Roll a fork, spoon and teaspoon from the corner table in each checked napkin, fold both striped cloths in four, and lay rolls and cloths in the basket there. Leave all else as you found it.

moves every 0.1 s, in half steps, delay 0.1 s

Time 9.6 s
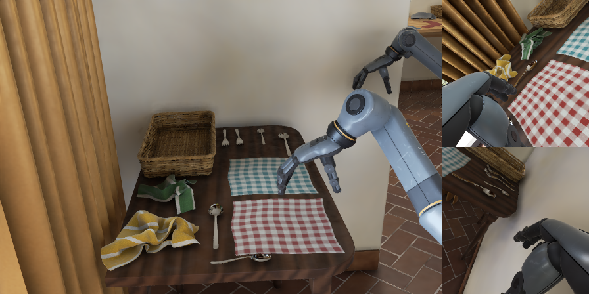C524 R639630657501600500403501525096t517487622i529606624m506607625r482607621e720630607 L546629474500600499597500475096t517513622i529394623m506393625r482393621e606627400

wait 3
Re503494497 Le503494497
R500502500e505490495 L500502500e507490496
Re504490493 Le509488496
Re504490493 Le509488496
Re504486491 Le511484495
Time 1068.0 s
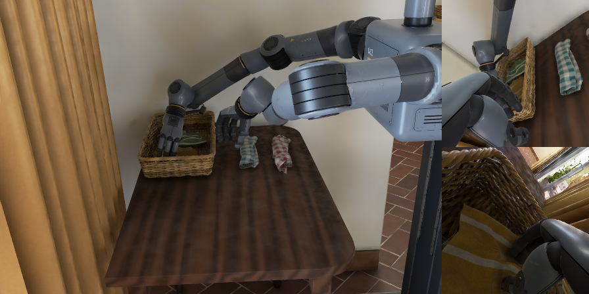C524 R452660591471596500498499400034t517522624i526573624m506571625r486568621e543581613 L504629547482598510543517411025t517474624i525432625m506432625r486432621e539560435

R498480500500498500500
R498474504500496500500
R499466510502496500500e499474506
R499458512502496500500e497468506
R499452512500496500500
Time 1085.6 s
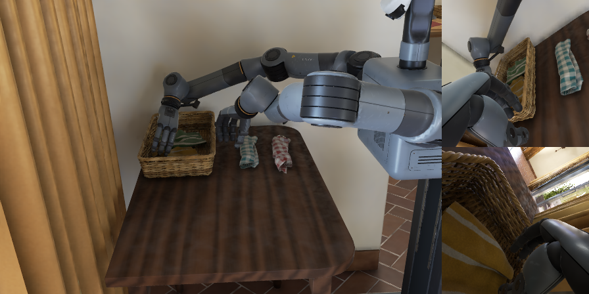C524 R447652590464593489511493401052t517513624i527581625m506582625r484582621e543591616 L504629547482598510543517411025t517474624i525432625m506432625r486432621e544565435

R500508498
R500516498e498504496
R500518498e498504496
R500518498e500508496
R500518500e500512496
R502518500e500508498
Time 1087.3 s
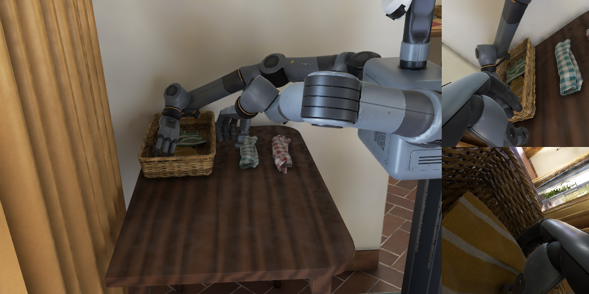C524 R447661589464593490511493401054t516512623i527582625m506583625r484583621e542596614 L505629547482598510542517411025t517474624i525432625m506432625r486432621e544565435

R501506508500502500500t503478498i501512500m500512500r499512500
R501506508t503483498
R501506508500502498500i500502500
R501506508t503496499
R501504508500502500500t503499500
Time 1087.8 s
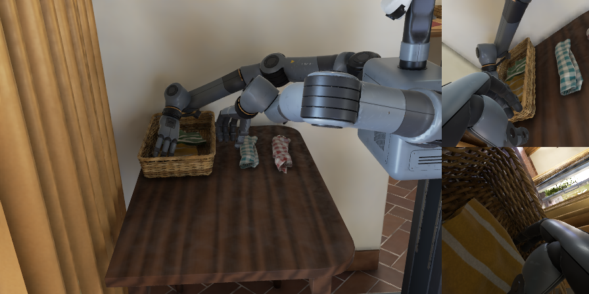C524 R447662591464593491509494401095t516487621i528599625m506598625r483599621e542596615 L505629547482598510543517411025t517474624i525432625m506432625r486432621e544565435

R501504508500504500500t503502501
R501504510t502504502
R501504510t502505502
R501504508498502498500t502505502
Rt502505501
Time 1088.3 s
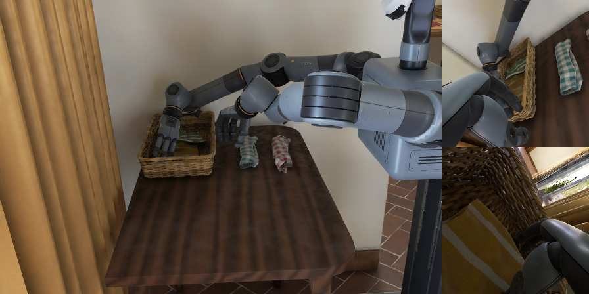C524 R447661593464593493507495400092t517490623i528599625m506599625r483599621e543596616 L505629547482598510543517411025t517474624i525432625m506432625r486432621e544565435

Rt502504501
Rt502504501
Rt502505501
hold
Rt503505501
Rt503505501
Rt503505501
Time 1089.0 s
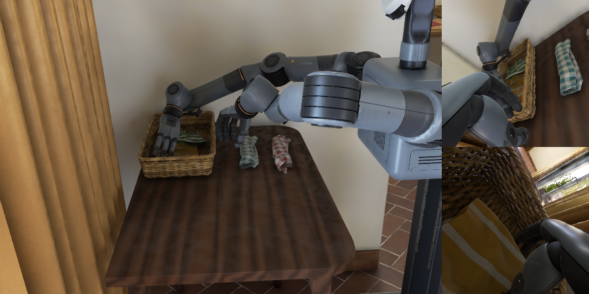C524 R447661594464593493506494400088t517494623i528599625m506598625r483599621e543596616 L505629547482598510542517411025t517474624i525432625m506432625r486432621e544565435

Rt503505501
hold
R502506500500500500500t503505501
R502504498504500500500
R500504498506500499500
R500502498
R502502498
Rt501502500
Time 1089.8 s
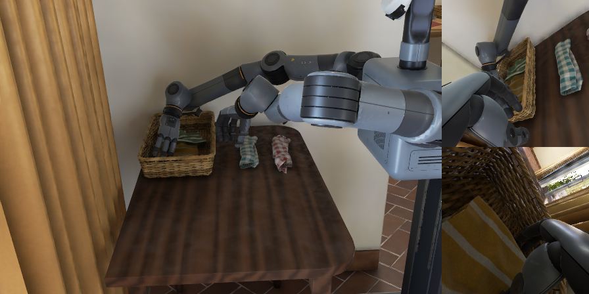C524 R447661594464593496506498400085t518497624i528599625m506599625r483599621e543594616 L505629547482598510543517411025t517474624i525432625m506432625r486432621e544565435

Rt501501500
Rt500504500i500498500m500498500r500498500
R500502496t499506500i499492500m500492500r501493500
R499502494i499490500m500490500r501490500
R501502494t500506500i500496500m500495500r500496500
R502502496500498500500i500496500m500497500r500496500
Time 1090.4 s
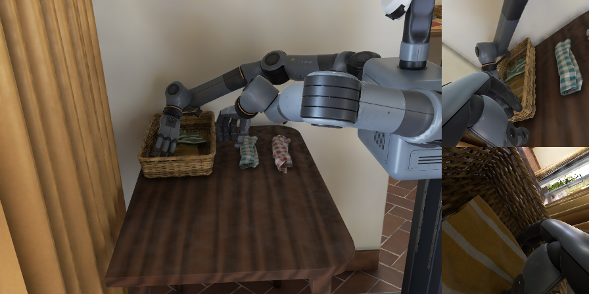C524 R447661593464593496506498400075t517501624i528592625m506591625r483592621e543594616 L505629547482598510543517411025t517474624i525432625m506432625r486432621e544565435

R500502496t501512500i500495500m500497499r500495500
R499502494t501523499i499488500m500493499r501494500
R499502494t502527497i499485499m500491499r500495500
R500502496502498500500t501516498m500492500r501493500
R500502498i499492499m500492500r501489500
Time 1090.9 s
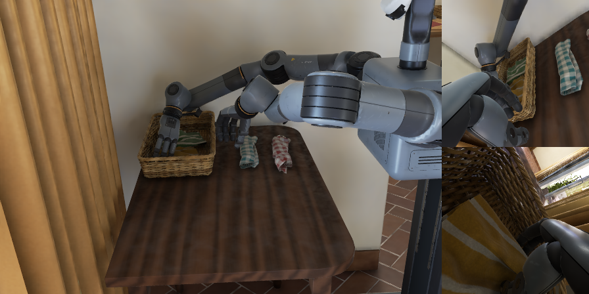C524 R447661591464593495507498400043t517522623i527581625m506583624r484585621e543594616 L505629547482598510543517411025t517474624i525432625m506432625r486432621e544565435

Rt500499501m500493500r501489500
Rt500497501r501491499
Rt499496501m500497500r501494499
Ri500499501
Rt500497501r500498500
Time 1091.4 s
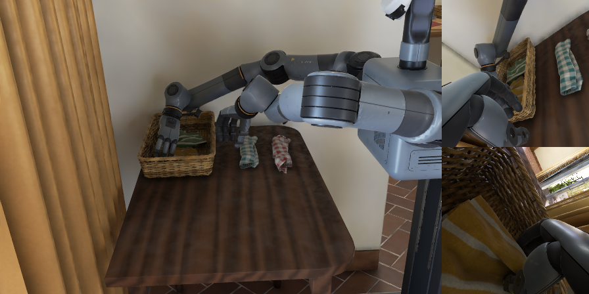C524 R447661591464593496508498400031t517526623i526574624m506573624r485570621e543594616 L505629547482598510543517411025t517474624i525432625m506432625r486432621e544565435

Rm500499501r500498500
Ri500499500
Rt500499500m500498500r500498500
Rm500499500
R498504502498502500500t500493501i500505501m500506501r499507502
R498504504494502499500t500481501i502516501m500518501r498519502
R499504506494502499500t500474500i502521500m500524500r498524501
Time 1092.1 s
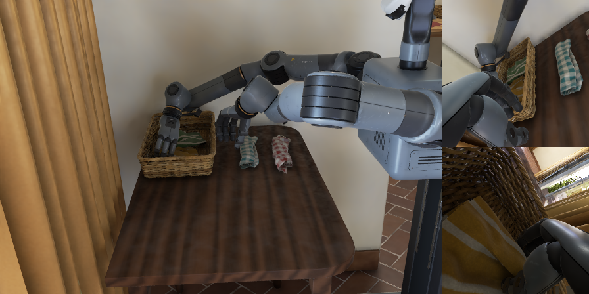C524 R447661592464593494507496400046t516517624i526579626m506579626r485575623e543595616 L505629547482598510542517411025t517474624i525432625m506432625r486432621e544565435

R500504504494502501500t500476499i502520499m500518499r498519500
R500504504496502500500t502481498i501511499m500511499r499514498
Rt502487498
Rt503492498m500502500
hold
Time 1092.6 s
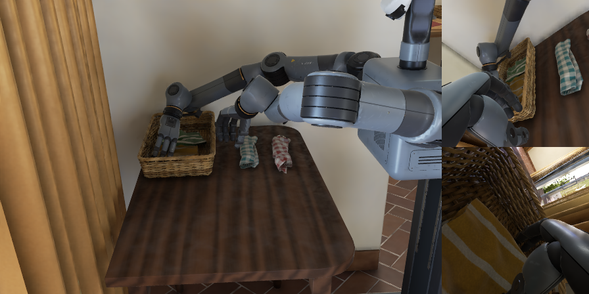C524 R447661592464593492505494400092t516490622i528599625m506599625r483598621e543595616 L505629547482598510543517411025t517474624i525432625m506432625r486432621e544565435

Rt502500500
Rt502501501
Rt502503501
Rt502504501
Rt502504501
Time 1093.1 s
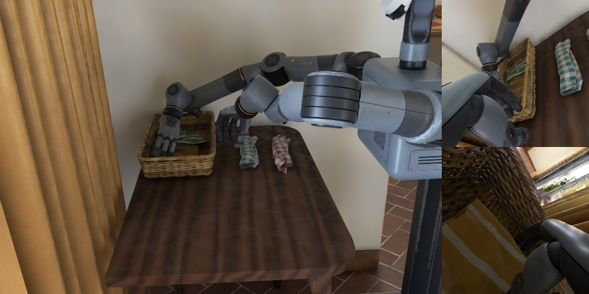C524 R447661592464593492506494400093t516490622i528599625m506599625r483598621e543595616 L505629547482598510543517411025t517474624i525432625m506432625r486432621e544565435

Rt502505501
Rt502505502
Rt502506502
hold
Rt502506501
Rt502506501
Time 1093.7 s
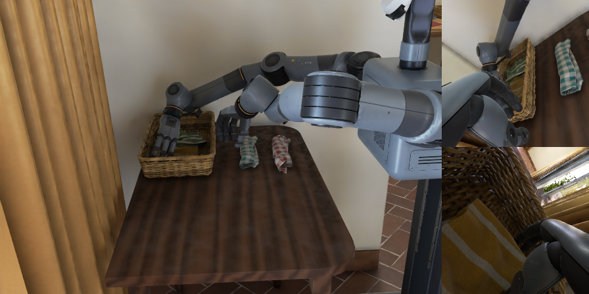C524 R447661592464593493505494400089t517493624i528599625m506599625r483598621e543595616 L505629547482598510542517411025t517474624i525432625m506432625r486432621e544565435

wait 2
Rt502504500
L494500505t500503500i500498500m500498500r500497500
R502494498 L475502531499508506500t500506500i500495500m500495500r500495500
R502482500t502503501 L454502558495516511500
R500474502t501501501 L445502569493520513500m500497500
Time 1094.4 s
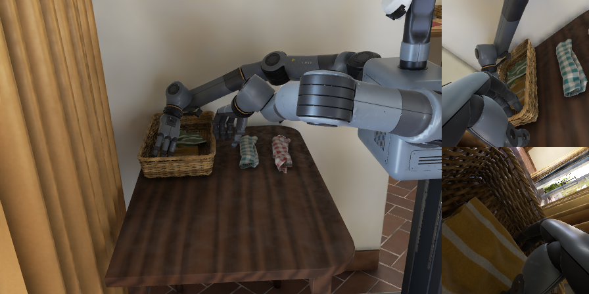C524 R448660592464593492506494400085t518498624i528599625m506599625r483598621e543595616 L501629551480597510538517409032t517478624i526429625m506429625r485428621e543565438

R500474502t499497500 L447502566494520515500
R502476498 L451502562494520515500e485492576
R502480498 L452504556496520515500e491492576
R502482500t499499500 L454506552496520515500e494500567
R502486502 L455510549494520515500
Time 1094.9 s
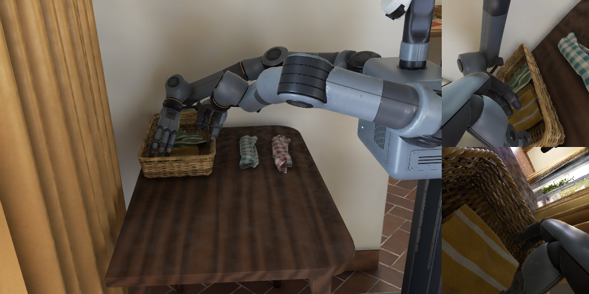C524 R448654592464593492506493400087t518495624i528599625m506599625r483598621e544591618 L487630569470595509518515403036t517480624i526427625m506427625r485427621e537563459

R502490500 L457516547493514511500
R502492498 L461526543494510505500
R501494494502502498500 L462544539494508503500
R501498488506504497500 L464560534492508503500
R499500472512504497500 L465572532492508503500
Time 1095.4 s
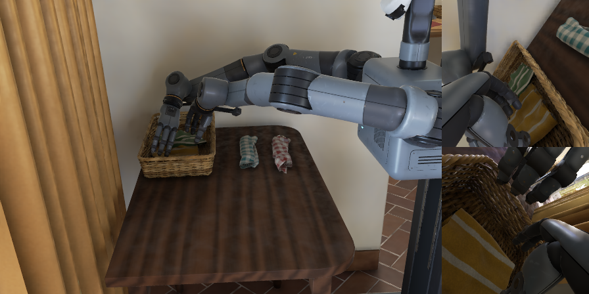C524 R448652591465594494504495400087t517495624i528599625m506599625r483598621e545588619 L475641581466594506504508400036t517480624i526427625m506427625r485427621e535576480

R498500462513506494500 L471572528494506503500
R499498470 L484548516496504502500
R501498488504502500500
R502500500502500500500
hold
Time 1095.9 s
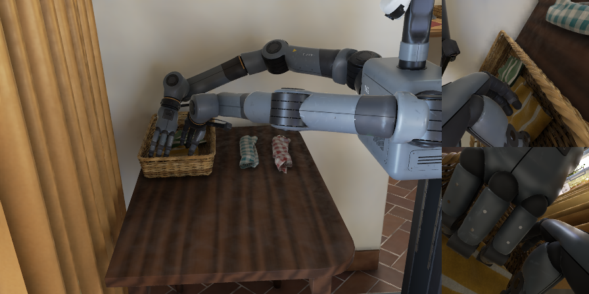C524 R448652586467594502501502400087t517495624i528599625m506599625r483598621e544585617 L471651585465594505501505400036t517480624i526427625m506427625r485427621e536587488

R500500500 L498500500
L498500500
hold
Rt500502500i500497500m500498500r500497500
R500500498t500507500i499492500m500492500r501491500 L500500498
R500504498t500511500i499488500m500488500r501488500 L500502500
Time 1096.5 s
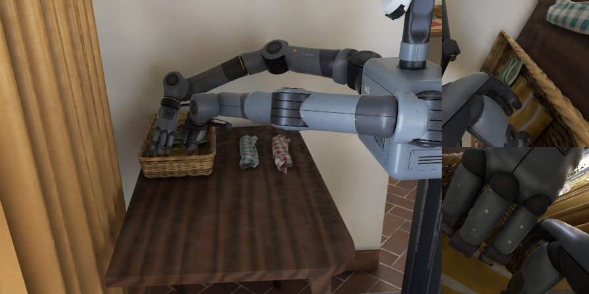C524 R448652586467595502501502400084t517497624i528596625m506598625r483596621e544585617 L471651585465594505501505400036t517480624i526427625m506427625r485427621e536587488

R500504500t500510500i499489500m500488500r501488500 L500504500
R500504500t500509500i499489500m500488500r501488500 L500504500
R500504500t500509500i499489500m500488500r501488500 L500504500
Rt500509500i499490500m500490500r500495500 L502504500
Rt500509500i500495500m500495500r500495500
